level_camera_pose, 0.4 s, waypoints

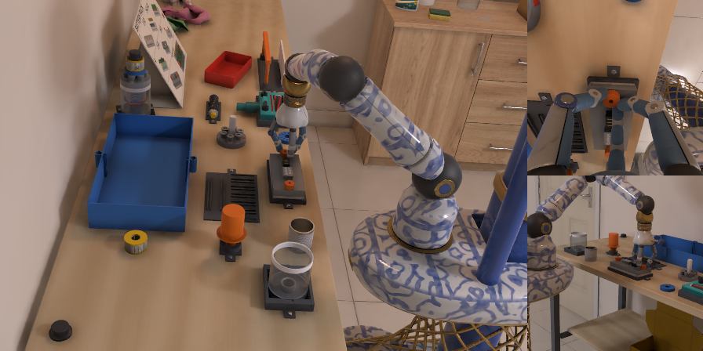R 154 936 1528, -1 100 1, 91 1 -42, 18, tips 0 -21 146, 0 13 141, -12 12 145. Base. Camera 994, 5 56 83, 100 -9 0
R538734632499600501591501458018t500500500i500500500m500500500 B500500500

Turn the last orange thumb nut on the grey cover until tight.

R538733632499600500591501459023t500497500i503501501m497501500
